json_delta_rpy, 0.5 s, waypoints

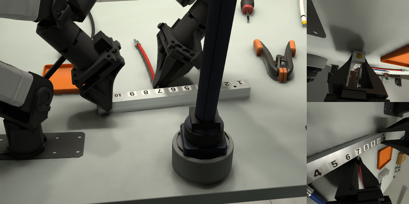R 213 60 21, -8 61 -79, -11 78 62, 10. L 165 166 17, 8 -62 -78, 99 13 0, 30. Camera -638 103 578, 82 -3 -58, -4 -100 -1

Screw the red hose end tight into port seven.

{"right": {"position": {"x": -0.9, "y": 5.5, "z": 1.5}, "rotation": {"roll": -46.5, "pitch": -5.8, "yaw": 2.3}, "grip": 0.00}, "left": {"position": {"x": 0.0, "y": 0.1, "z": 0.0}, "rotation": {"roll": -0.1, "pitch": 0.1, "yaw": 0.0}, "grip": 0.26}}
